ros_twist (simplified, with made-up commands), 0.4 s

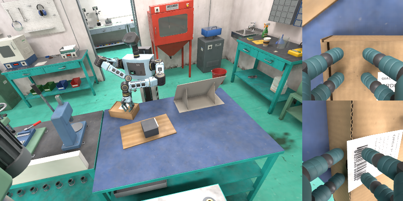R 427 7 76, 57 3 -82, 82 5 57, 21, tips 18 -18 131, 19 19 131, -19 18 131, -19 -18 131. L 547 87 90, 17 1 -99, 2 -100 -1, 22, tips 18 20 131, 19 -19 131, -19 -19 131, -19 19 131. Base. Camera 1442 748 936, -73 -35 -58, -34 93 -13

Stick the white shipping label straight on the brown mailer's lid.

right_twist: {linear: {x: 0.000, y: 0.000, z: -0.001}, angular: {x: 0.00, y: 0.00, z: 0.00}}
right_gripper: {position: 0.021}
right_thumb: {thumb_x: 0.000, thumb_y: 0.000, thumb_z: 0.000}
right_index: {index_x: 0.000, index_y: 0.000, index_z: 0.000}
right_middle: {middle_x: 0.000, middle_y: 0.000, middle_z: 0.000}
right_ring: {ring_x: 0.000, ring_y: 0.000, ring_z: 0.000}
left_twist: {linear: {x: -0.001, y: 0.000, z: -0.006}, angular: {x: -0.01, y: 0.01, z: 0.01}}
left_gripper: {position: 0.023}
left_thumb: {thumb_x: 0.000, thumb_y: 0.000, thumb_z: 0.000}
left_index: {index_x: 0.000, index_y: 0.000, index_z: 0.000}
left_middle: {middle_x: 0.000, middle_y: 0.000, middle_z: 0.000}
left_ring: {ring_x: 0.000, ring_y: 0.000, ring_z: 0.000}
cmd_vel: {linear: {x: 0.000, y: 0.000}, angular: {z: 0.000}}
